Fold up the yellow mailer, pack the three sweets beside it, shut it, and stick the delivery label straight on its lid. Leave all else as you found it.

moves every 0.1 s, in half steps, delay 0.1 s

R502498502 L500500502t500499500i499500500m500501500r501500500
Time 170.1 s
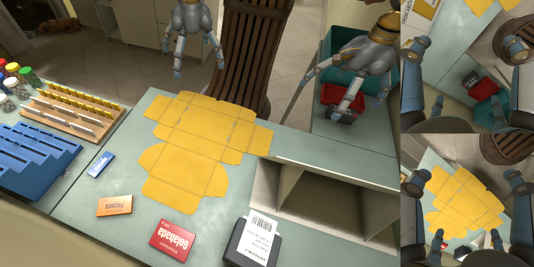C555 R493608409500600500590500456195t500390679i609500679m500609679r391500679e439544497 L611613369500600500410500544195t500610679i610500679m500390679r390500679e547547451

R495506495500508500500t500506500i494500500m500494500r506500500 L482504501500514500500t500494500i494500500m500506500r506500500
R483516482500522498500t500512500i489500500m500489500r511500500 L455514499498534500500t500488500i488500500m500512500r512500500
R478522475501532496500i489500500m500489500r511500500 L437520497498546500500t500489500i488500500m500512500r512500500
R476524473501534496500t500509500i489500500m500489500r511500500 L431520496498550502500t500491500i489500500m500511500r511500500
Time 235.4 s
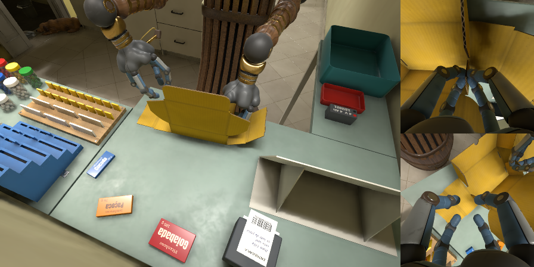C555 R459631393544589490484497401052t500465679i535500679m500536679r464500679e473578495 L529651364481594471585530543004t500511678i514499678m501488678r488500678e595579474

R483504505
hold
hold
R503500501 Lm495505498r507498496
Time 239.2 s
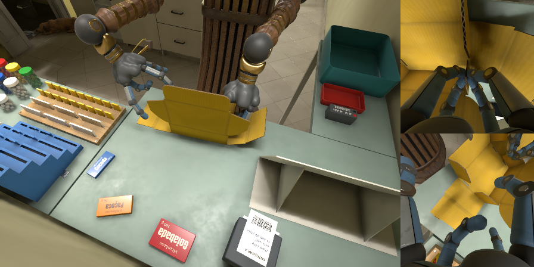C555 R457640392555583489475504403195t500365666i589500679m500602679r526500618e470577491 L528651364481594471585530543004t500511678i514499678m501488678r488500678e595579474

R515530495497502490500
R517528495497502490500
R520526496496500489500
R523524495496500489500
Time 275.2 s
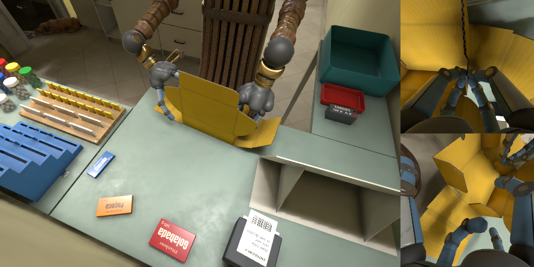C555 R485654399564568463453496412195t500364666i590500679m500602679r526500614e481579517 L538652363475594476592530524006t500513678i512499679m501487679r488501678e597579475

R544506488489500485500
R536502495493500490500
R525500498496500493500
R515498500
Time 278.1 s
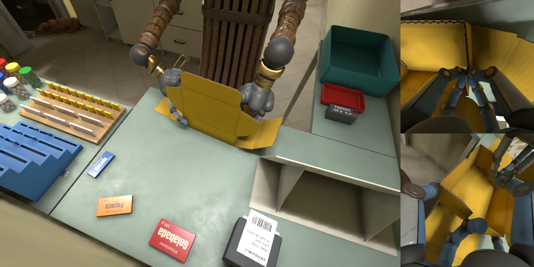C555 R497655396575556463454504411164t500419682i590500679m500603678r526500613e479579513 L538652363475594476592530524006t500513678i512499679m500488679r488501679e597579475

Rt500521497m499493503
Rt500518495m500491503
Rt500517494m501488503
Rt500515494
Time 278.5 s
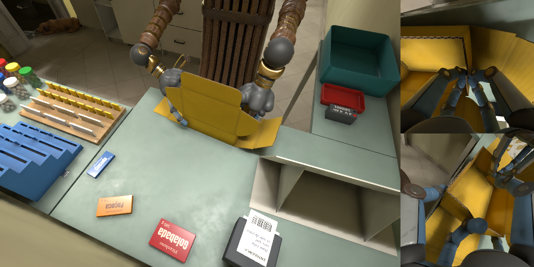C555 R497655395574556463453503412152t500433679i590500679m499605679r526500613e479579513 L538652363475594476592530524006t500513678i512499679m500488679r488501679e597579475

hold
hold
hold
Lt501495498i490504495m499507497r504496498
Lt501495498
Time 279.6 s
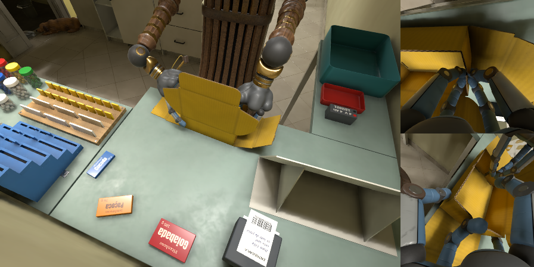C555 R495655394575556464455503411146t500440675i590500679m500606678r526500613e479579511 L537652363476594476591531527005t500513679i512500679m501488679r488501679e597579476

R460498479501482502500 L477498507500484500500
R465498482503482501500 L479498507500486500500
R475498487502486499500 L483498507500490500500
R488498495500492500500 L493498504500494500500
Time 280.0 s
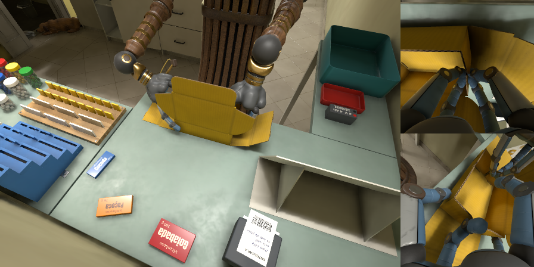C555 R487655390579556474466504406146t500440675i590500679m499606678r526500613e474578498 L533652364479594473588531537005t500513679i512500679m501488679r488501679e597579476

hold
L501498502
hold
Lt501497498i494502497m500504498r502497499
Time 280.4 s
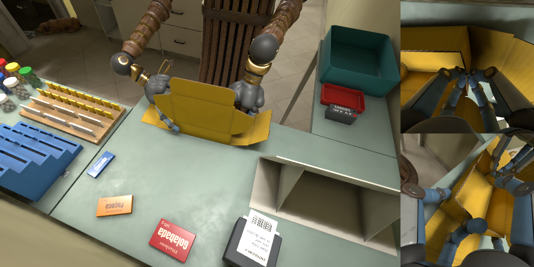C555 R486655390579556475467503406146t500440675i590500679m499606678r526500613e473578495 L532652365479594472587531539005t500513679i512500679m501488679r488501679e597579476

Lt500499500i499500500m500501500r500499500
Lt500501500i501500500m500499500r499500500
Lt500501500i501500500m500498500r498500500
Lt500502499i502500499m500498499r498500500
Lt500503499i502500499m500497499r497499500
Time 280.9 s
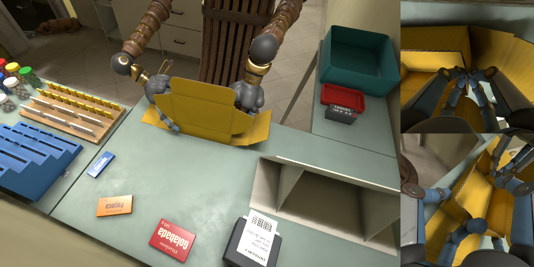C555 R486655390579556475467503406146t500440675i590500679m499606678r526500613e473578495 L532652365479594472587531539009t500515679i514499680m501486680r487502679e596579476

Lt500508500i508501499m499492500r492499500
Lt500512500i513501499m499487500r486498500
Lt500515500i517501500m499483500r483499500
Lt500513500i515500500m500485500r485499500
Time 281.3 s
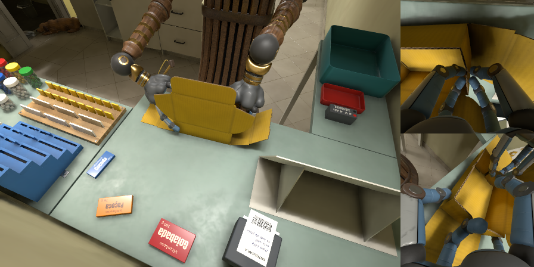C555 R486655390579556475468503405146t500440675i590500679m500606678r526500613e473577495 L532652365479594473587531539022t500522679i520500678m500480679r480501678e596579476

hold
hold
hold
hold
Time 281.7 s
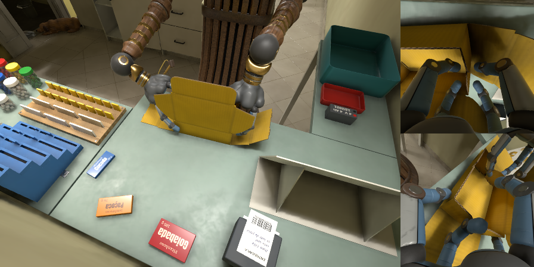C555 R486655390579556475468503405146t500440675i590500679m500606678r526500613e473577495 L532652365479594473587531539050t500535679i535500678m500465679r465500678e596579476

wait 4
L503496503
L504486507
L507470510
L511454513
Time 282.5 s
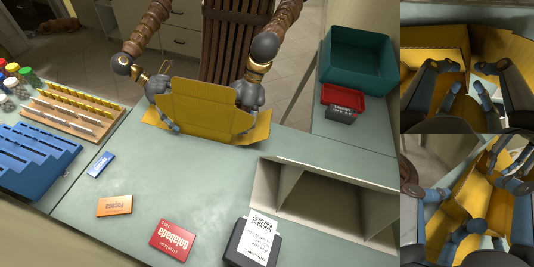C555 R486655390579556475468503405145t500440675i590500679m500606678r526500613e473577495 L533650365479594472587531539050t500535679i535500678m500465679r465500678e597579476

L518440515503500501500
L530432516507500502500
L544434507512502505500
L563444493520502510500
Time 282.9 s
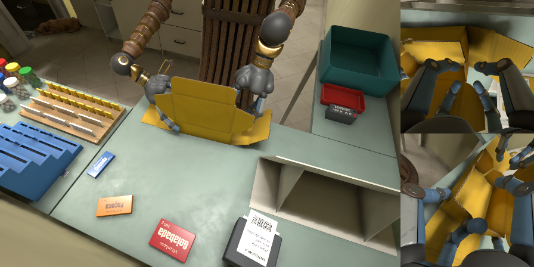C555 R486655390579556475468503405145t500440675i590500679m500606678r526500613e472577495 L537637368478594475587531540050t500535679i535500678m500465679r465500678e599579479

L578456481526500515500
L583460478528500516500
L570466482523502514500
L539482492513502506500
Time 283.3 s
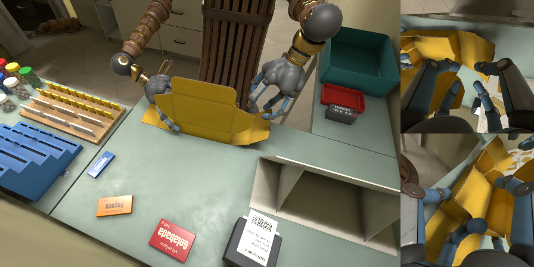C555 R486655390579556475468503405145t500440675i590500679m500605678r526500613e472577495 L553627365468594492583532545050t500535679i535500678m500465679r465500678e597579473

L512494498
L501498502502500499500
L499498503
hold
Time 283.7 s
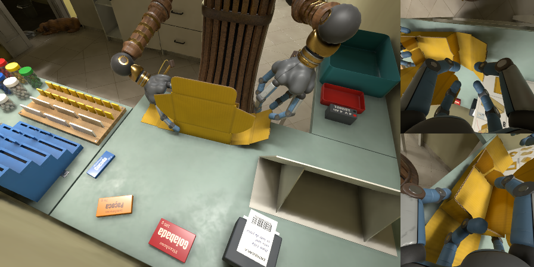C555 R486655390579556475468503405145t500440675i590500679m500605678r526500613e473577495 L556626365466594496583532545050t500535679i535500678m500465679r465500678e595579469

Lt500490501i507500500m500494499r506500501
Lr510500498
Lt500489500i508500500m500493499r514500494
Lt500494499i509500500m500491500r514500494
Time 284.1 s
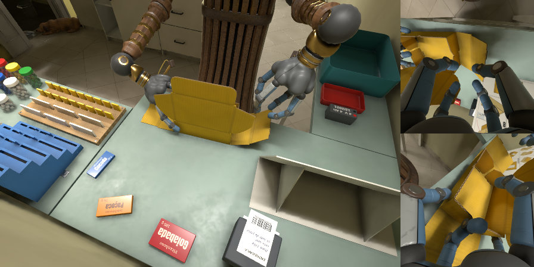C555 R486655390579556475468503405145t500440675i590500679m500605678r526500613e473577495 L556626365466594496583532545046t500527680i540500678m500461678r471500678e595579469

Li509500500m500490501r513500493
Li510500501m500490501r513500493
Li510500501m500489501r512500493
Li510500501m500490501r512500492
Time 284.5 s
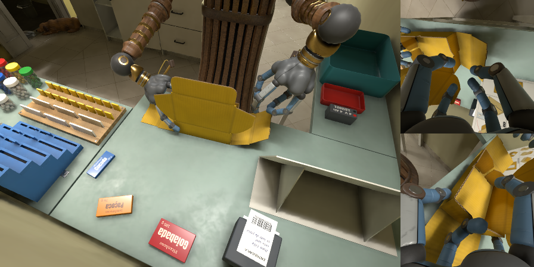C555 R486655390579556475468503405145t500440675i590500679m500605678r526500613e473577495 L556626365466594496583532545052t500522679i550500679m500450679r487500669e595579469

Li510500500m500490500r511500491
Lm500492500r511500491
Lr511500491
Lr510500490
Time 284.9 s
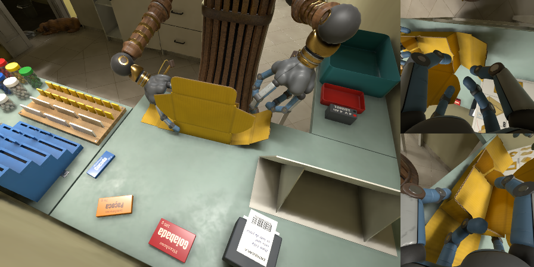C555 R486655390579556475468503405145t500440675i590500679m500605678r526500613e473577495 L556626365466594496583532545063t500522679i561500679m500439679r500500660e595579469

Lr510500490
L510504499r509500490
L533514492503500503500r509500489
L552522485506500504500r508500489
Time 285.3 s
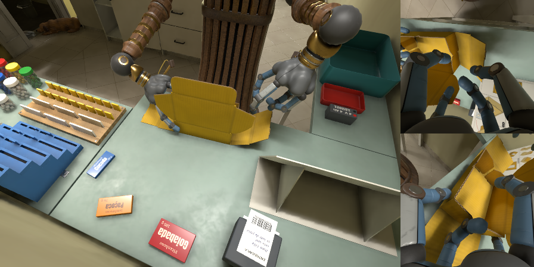C555 R486655390579556475468503405145t500440675i590500679m500605678r526500613e473577495 L557627364466594496583532545065t500522679i562500679m500438679r512500648e595579469

L560524483506500504500r508500489
L560524483506500504500r507500489
L558524484506500506500r507500488
L558524484506500504500r506500488
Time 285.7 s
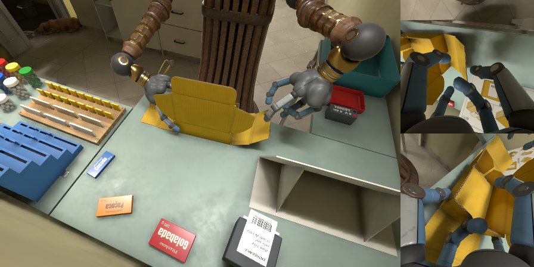C555 R486655390579556475468503405145t500440675i590500679m500605678r526500613e473577495 L570632360462592501582533547065t500522679i562500679m500438679r521500635e594578464

L560524483506500504500r505500489
L550520486505500503500r503500491
L527510493r501500493
Lr500500495
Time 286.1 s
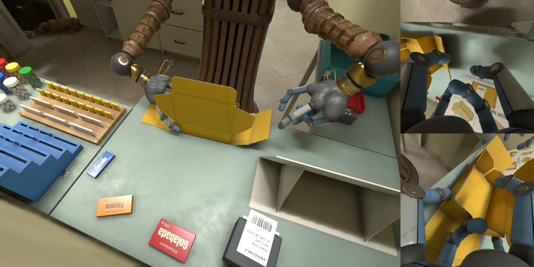C555 R486655390579556475468503405145t500440675i590500679m500605678r526500613e473577495 L581637357458591505581534548065t500522679i562500679m500438679r527500622e594577457

Lr500500495
Lr500500495
L499498503500500500500r499500495
Rt500497500m500496500
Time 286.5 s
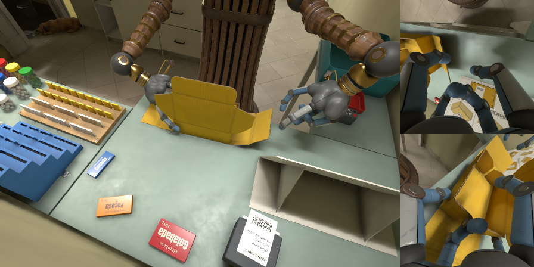C555 R486655390579556475468503405145t500440675i590500679m500605678r526500613e473577495 L581637357459591505581534548065t500522679i562500679m500438679r526500616e594577456

Rt500495500m500494501
Rt500494500m500493501
Rt500498500m500490502
Rt500505500m500488503
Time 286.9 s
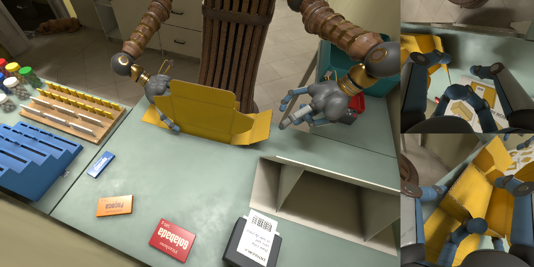C555 R486655390579556475468503405153t500432676i590500679m500604678r526500613e473577495 L581637357459591505581534548065t500522679i562500679m500438679r526500613e594577456

Rt500512499m500487503
hold
hold
hold
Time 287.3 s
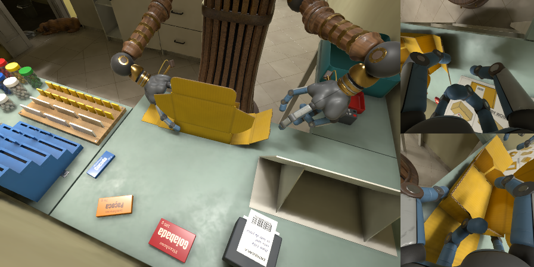C555 R486655390579556475468503405147t500435676i590500679m500602678r526500613e473577495 L581637357459591505581534548065t500522679i562500679m500438679r526500613e594577456

hold
L499498503
L497504503501502502500
L495536504502502508500
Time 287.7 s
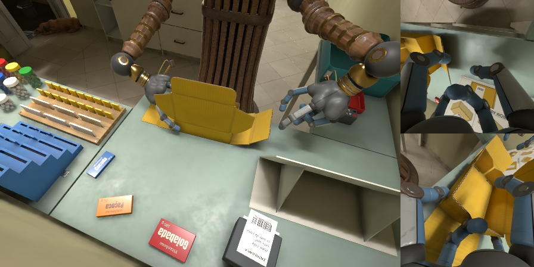C555 R486655390579556475468503405146t500436676i590500679m500602678r526500613e473577495 L581637357459591505581534548065t500522679i562500679m500438679r526500613e594577456

L491568505504500513500
L482568510505500517500
L472546511504500518500
L470512512504500520500
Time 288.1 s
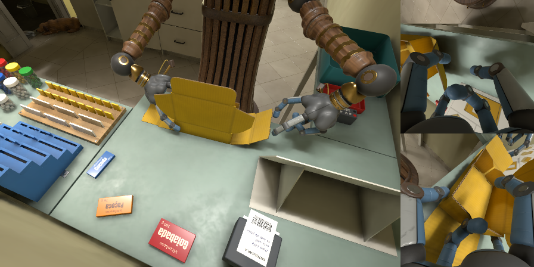C555 R486655390579556475468503405146t500436676i590500679m500602678r526500613e473577495 L577650358449586509577540549065t500522679i562500679m500438679r526500613e593577454

L472486511505500522500
L468478512505502523500i501500500
L463482514507502523500
L459488515507500523500
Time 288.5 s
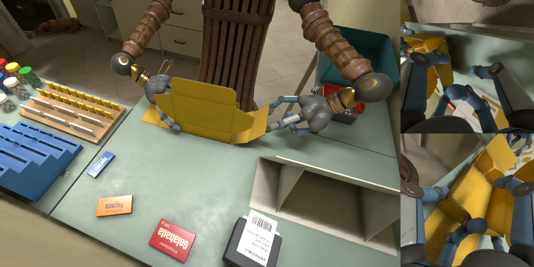C555 R486655390579556475468503405146t500436676i590500679m500602678r526500613e473577495 L570648360436576513570551550065t500522679i562500679m500438679r526500613e593576452

L453494517508500525500m499499500
L443500520508502525500
L433504521506502525500
L428506523505500522500m501500500
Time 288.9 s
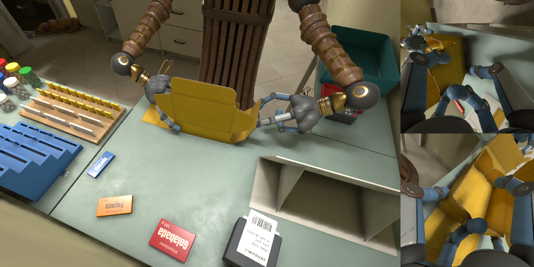C555 R486655390579556475468503405146t500436676i590500679m499602678r526500613e473577495 L558647364424563517561559553065t500522679i562500679m499438679r526500613e593576451

L426506526505500515500
L432502524501500504500
L442498521498500494500i501500499
L454496519495498483500
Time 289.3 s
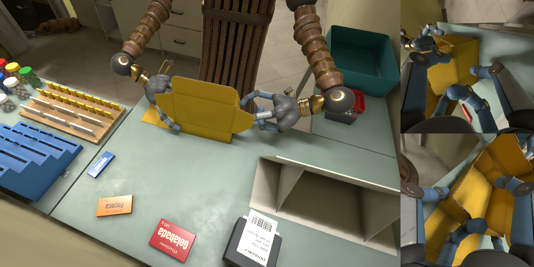C555 R486655390579556475468503405146t500436676i590500679m500602678r526500613e473577495 L543647369420556519557562554065t500522679i562500679m500437679r526500613e592577454

Rt500502500m501500501 L461496515492498475500i502498500
Rt500502499m503500501 L473496509493498483500i503495502
Rt500503499m504498502 Li501493502
Rt500504499m505495503 Li500494502
